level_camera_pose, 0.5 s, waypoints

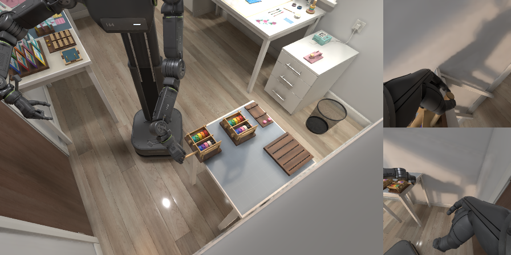R -626 734 548, 52 77 37, 38 18 -91, 39, tips 12 4 104, 12 74 105, 5 37 62, -8 34 56, -18 33 50. L -46 935 408, 32 95 3, -51 14 85, 6, tips 13 -26 104, 13 -52 105, 6 -36 54, -8 -34 48, -18 -32 45. Base. Camera 986, 1 84 54, 100 -1 0
R344684387552577537538518409039t500500500i500500500m500500500r500500500l500500500 L489734352532595503449514585006t500500500i500500500m500500500r500500500l500500500 B500500500

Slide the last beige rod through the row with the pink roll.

Rr500500499 L501736360539592508450514586000t502484494i503516494m500500501
